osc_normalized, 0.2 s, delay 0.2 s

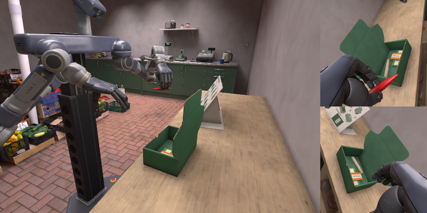R 358 -197 265, 12 12 -99, 69 71 17, 76, tips 15 1 124, 21 92 126, 4 92 125, -12 93 122, -27 94 107. L 360 200 268, 12 -12 -98, -69 70 -17, 11, tips 15 -31 125, 21 -57 126, 5 -57 125, -13 -54 122, -28 -53 109. Base. Camera 807 -645 503, -45 83 -34, 88 48 1

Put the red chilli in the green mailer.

[0.000, 0.000, -0.036, 0.000, 0.000, 0.000, -0.58, 0.000, 0.000, 0.000, 0.000, 0.000, 0.000, 0.000, 0.000, 0.000, 0.000, 0.000, 0.000, 0.000, 0.000, 0.000, -0.001, 0.003, -0.037, 0.000, 0.000, 0.000, 1.00, 0.000, 0.000, 0.000, 0.000, 0.000, 0.000, 0.000, 0.000, 0.000, 0.000, 0.000, 0.000, 0.000, 0.000, 0.000, 0.000, 0.000, 0.000]
